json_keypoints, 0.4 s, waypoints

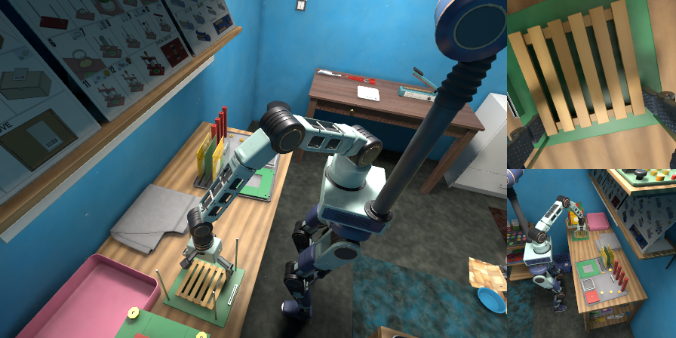R 421 385 16, -7 3 -100, 100 -6 -7, 138. Base. Camera 210 768 928, 16 -71 -68, -96 -28 7
{"arm": {"points": [429.4, 381.9, 135.8, 342.0, 389.8, 22.1, 499.2, 380.4, 10.3]}, "base": [0.0, 0.0, 0.000]}

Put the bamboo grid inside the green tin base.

{"arm": {"points": [421.9, 382.7, 133.1, 342.4, 389.9, 13.6, 500.1, 380.3, 12.6]}, "base": [-0.3, -0.4, 0.000]}
